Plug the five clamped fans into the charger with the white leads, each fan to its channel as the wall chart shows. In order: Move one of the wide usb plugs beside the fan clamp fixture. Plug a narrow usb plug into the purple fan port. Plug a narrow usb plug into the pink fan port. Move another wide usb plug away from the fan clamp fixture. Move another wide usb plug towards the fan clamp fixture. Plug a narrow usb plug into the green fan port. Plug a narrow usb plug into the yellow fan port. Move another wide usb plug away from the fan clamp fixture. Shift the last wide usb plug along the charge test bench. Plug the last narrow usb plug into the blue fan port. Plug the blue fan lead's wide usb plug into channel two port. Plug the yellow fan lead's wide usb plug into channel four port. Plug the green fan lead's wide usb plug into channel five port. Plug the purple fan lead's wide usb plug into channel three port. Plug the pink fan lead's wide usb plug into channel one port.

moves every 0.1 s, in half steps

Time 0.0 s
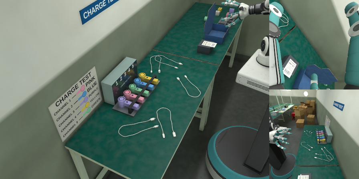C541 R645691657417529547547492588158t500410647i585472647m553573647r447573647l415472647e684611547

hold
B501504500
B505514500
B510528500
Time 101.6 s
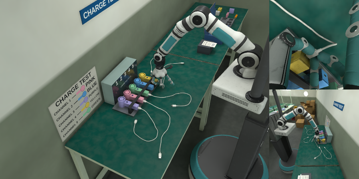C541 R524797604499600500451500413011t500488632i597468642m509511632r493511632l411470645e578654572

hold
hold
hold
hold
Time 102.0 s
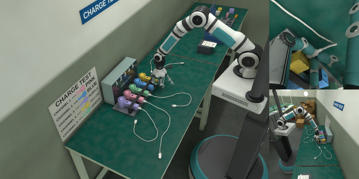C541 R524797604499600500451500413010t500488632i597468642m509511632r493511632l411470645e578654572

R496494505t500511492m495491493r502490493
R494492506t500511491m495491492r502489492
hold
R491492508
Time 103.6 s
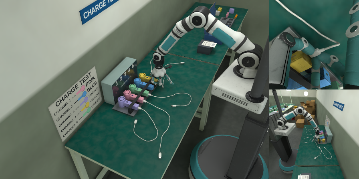C541 R522797604500600500451500413010t500488632i597468642m509511632r496512631l411471645e578654572

hold
Rm494491492r501490493
hold
R489490509
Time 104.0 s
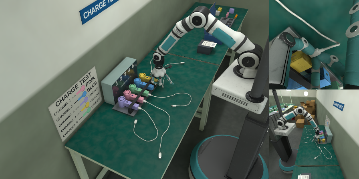C541 R522797604500600500451500413010t500488632i597468642m509511632r496511631l411471645e578654572

R486492510
R486492512m495491493r500490493
R486492512
Rm493492493r502491494
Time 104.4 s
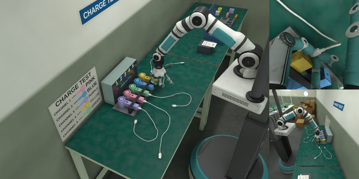C541 R522797605500600500451500413010t500487632i597468642m510511632r497511631l411471645e578655572

hold
hold
R491494508
R497494503
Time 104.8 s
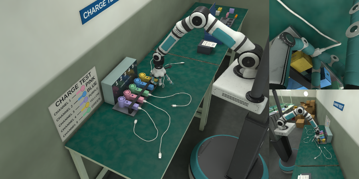C541 R522797605499600500451500413010t500487632i598468642m510511632r497512631l411471645e578655572

R499496502
R504498499502500501500t500509493m494494494r501493495
Rt500503498i501500500m498498498r501498498
Rt500499500m501500500r501500500
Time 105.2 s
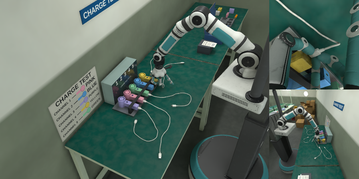C541 R522797604499600501451500413011t500487632i598468641m509512632r496512631l411471645e578654572

Rr500501500
Rt500499500m501500500
Rt500499500i499500501r499501500
Rt500497499i500500501m502502499r498503499
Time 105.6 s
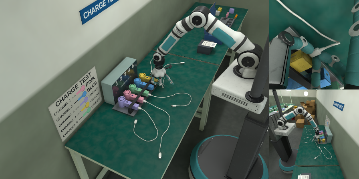C541 R522797604499600501451500413014t500485633i598468641m511512633r496513631l411471645e578654572

Rt500493499i505498497m504506499r494506500l492498496
Ri508498494m504507500r492506501l487496492
Rt500496501i509497493m502504501r492505502l487496492
Rt500499501i507498494m499501501r492503502l487496491
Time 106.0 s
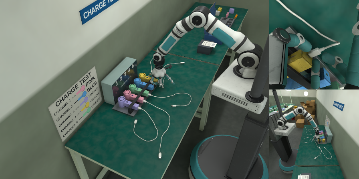C541 R522797604499600501451500413029t500479632i605466636m514518632r489520632l399467638e578654572

Ri508498493r493501501l488496491
Rr495499501l491497492
Rm499499500
Rr500498500
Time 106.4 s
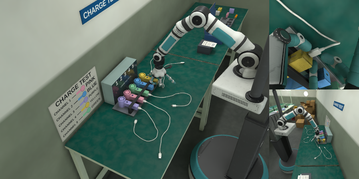C541 R522797604499600501451500413030t500479633i611464630m512517633r483520633l391464633e578654572

Ri502499499r501497500l496499496
Rr502497500l496499496
R504498501r503496499
Rr504496499
Rr504496498
Rr504495498
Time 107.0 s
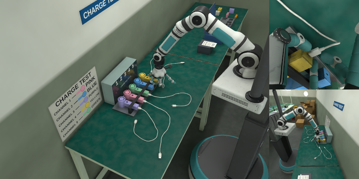C541 R522797604499600501451500413028t500479633i612464630m512517633r485519634l391465633e578654572

Rr504495497
hold
R508500501r504494496
R511500499
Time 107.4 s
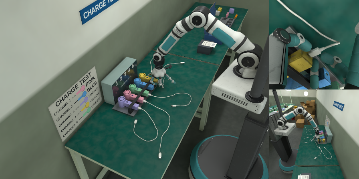C541 R522797604499600501451500413028t500479633i612464630m512517633r487519634l391465633e578654572

R513500498498500499500r503493496
R511500497r501495497
R509500497r500498498
Rr499500499
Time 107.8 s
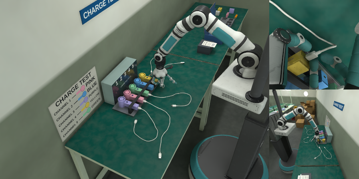C541 R525797604499600500451500413023t500479633i612464630m512517633r490513630l391465633e579653572

Rr499501500
Rr499501501
Rr499502502
Rt500504500m498497500r501500502
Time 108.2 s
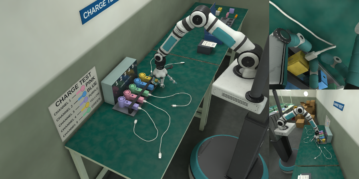C541 R525797604499600500451500413024t500479633i612464630m512517633r489514631l391465633e579653572

Rt500505500m497496500r502498502
Rt500505500m497496500
Rt500505500m497496500r503496500
Rt500505500m497496500r503496500
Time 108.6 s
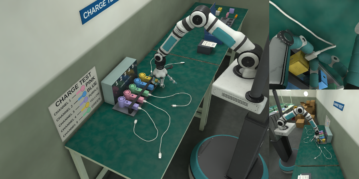C541 R525797604499600500451500413016t500484633i612464630m509513633r491513633l391465633e579653572

Rt500505500m497496500r500500499
Rt500500499m497496499r500500499
Rt500504497m498497497r503496497
Rt500510492i498501502m495493492r507490493l499500499
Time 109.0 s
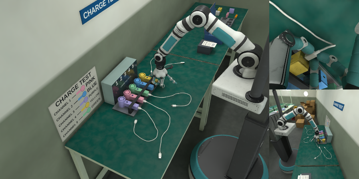C541 R525797604499600500451500413012t500486633i612464630m507511633r491512633l391465633e579653572

Rt500512490i495502505m494491491r507489492l502501502
R502498501t500511491i492502507l505501504
R500498500t500511491i492502506l505501504
R497498501i494502505l505501504
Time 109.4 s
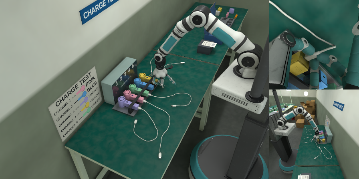C541 R525797603499600500451500413009t500488632i605466636m507510632r493511632l396466637e579653572

R495496503500500500500t500512491i495502504
R493496502t500513489i495502504m493490491r506489491l503501502
R492496504500500500500t500514488i498501502m492489490r507488490
Rt500515487m491488489
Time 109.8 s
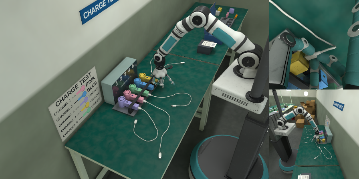C541 R524797603500600500451500413008t500488632i599468640m507510632r493510632l400467640e578654572

Rl502501502
Rl503501502
R494496505l502501501
Rl499500500
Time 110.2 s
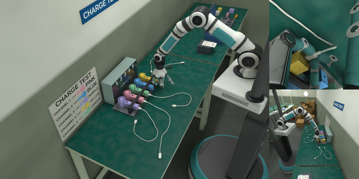C541 R524797604500600500451500413008t500488632i598468641m508510632r494510632l402468642e578654572

R494498505
R492498506
Rl500500499
R492494506r506488491l502501501
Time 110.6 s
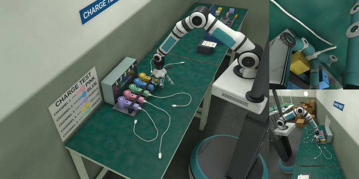C541 R523797604500600500451500413008t500488632i598468641m508510632r494510632l401468641e578655572

R492494506l504501502
Rl506502503
R491496508
Rl505501502
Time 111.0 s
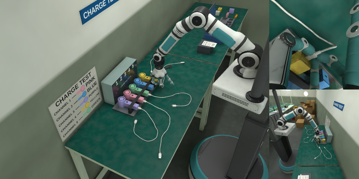C541 R523797604500600500451500413008t500488632i598468641m508510632r494510632l407470643e578655572

R492494506l504501502
hold
hold
R489494507
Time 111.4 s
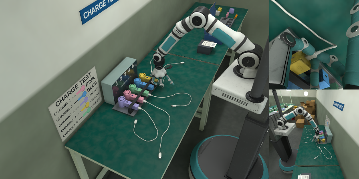C541 R523797604500600500451500413008t500488632i598468641m508510632r494510632l411471645e578655572

R487494507
R487494508
R485494508r504488491
R484494510
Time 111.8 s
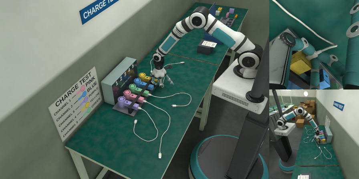C541 R523797604501600500451500413008t500488632i598468641m509510632r495510632l411471645e578655572

R484494510r506488489
R484494510
hold
hold
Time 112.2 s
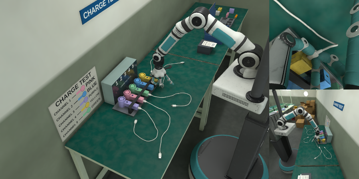C541 R523798604501600500451500413008t500488632i598468641m509510632r497510631l411471645e577656572

hold
R490494505
R494496505
R497498501
R500498500t500512491i501500499m492491492r504491493
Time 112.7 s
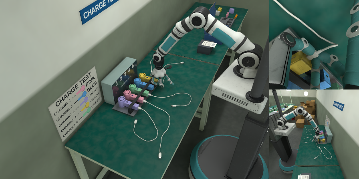C541 R523798604500600500451500413008t500488632i598468641m509510632r496510631l411471645e578655572

Rt500504497m497496497r502497497
Rt500499500i501500500m501500500r501500500
Rr500501500
Rm500500499
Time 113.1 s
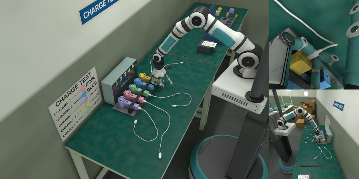C541 R522798604500600500451500413012t500486633i597469642m511511633r497512632l411470645e578655572

R502498501t500500499m500501499r499501499
Rt500498499i500499500m501502499r497502499
Rt500493499i505498497m503506499r493506500l495499497
Rt500492500i509497493m503507500r491506501l488497493
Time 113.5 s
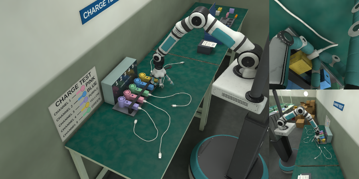C541 R522798604500600500451500413017t500483632i599468640m512513632r494514631l410470645e578655572

Rt500495500i506498495m501504500r491506501l480494487
Rt500499501i510497492r492504502
Ri509497492r493501501l488496491
Rl494498495
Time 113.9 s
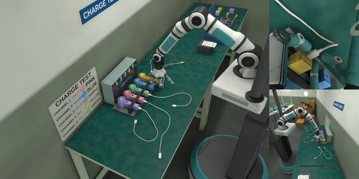C541 R522798604500600500451500413030t500479633i607465635m513518632r485520633l391465633e578655572

Ri506498494r500498500
Ri504499496r502497500
R502494501r503497500l499500499
R504478499r503497500
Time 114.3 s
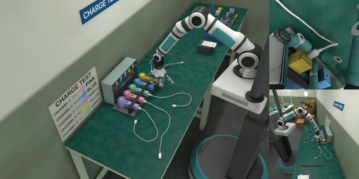C541 R522797604500600500451500413029t500479633i608465634m513517632r485519634l388464630e578655572

R506460500t500498499m500501500r502498499
R513446506500506500500t500498500
R524444518500516500500i504499497
R547452542498538499500
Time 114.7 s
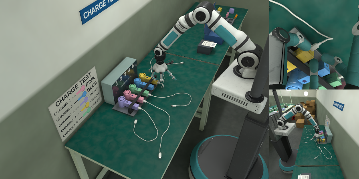C541 R526786607500600500444500417029t500477633i609465633m513518632r487518633l388464629e582648571

R572464565499558497500r500501500
R587468578499570497500i503499497r500501500
R588468580499572497500
R590466581500574500500
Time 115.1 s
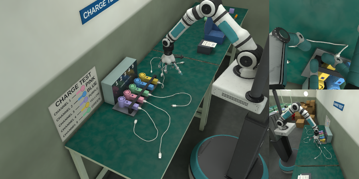C541 R543780623501600499410500456030t500477633i612464630m513518632r487518633l388464629e593642577

R588468580500574500500
R585470575500570500500
R575472568503562499500
R556478549503544499500
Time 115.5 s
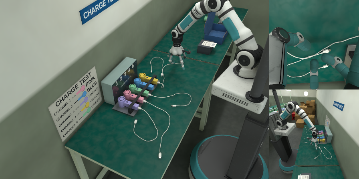C541 R560774639500600499400500503030t500477633i613464629m513518632r487519633l388464629e604638583

R534486532502528501500
R517494514
hold
R503498499501500498500
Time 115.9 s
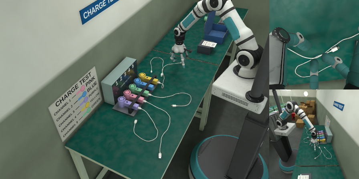C541 R563773641500600500401500512030t500477633i613464629m513518632r487519633l388464629e606637584

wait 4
R501498498
hold
hold
hold
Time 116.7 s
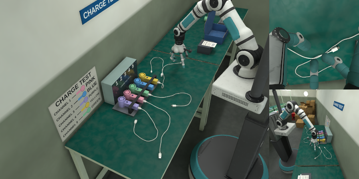C541 R563773641500600500401500512030t500477633i613464629m513518632r487519633l388464629e606637584

R506504508500512500500
R513512519500526500500
R521522534500546500500
R528528544500562500500
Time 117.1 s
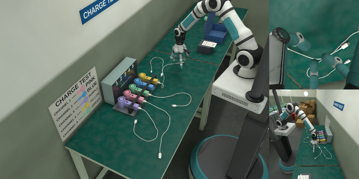C541 R566776646501600500407501536030t500477633i613464629m513518632r487519633l388464629e606640587

R534532553500570500500
R534534557500574500500
R534534557500576500500
R534534557500576500500
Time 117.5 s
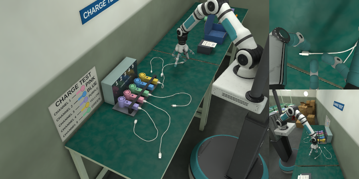C541 R573784659501600499439501580030t500477633i613464629m513518632r487519633l388464629e608648596

R534536557502574501500
R535536555502568501500
R532536552502552501500
R530536549502534501500
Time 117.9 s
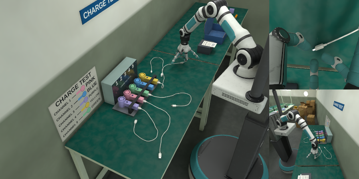C541 R579792670500600499480501598030t500477633i613464629m513518632r487519633l388464629e610657604

R525532539502516501500
R519524527
R508512513
R503502503
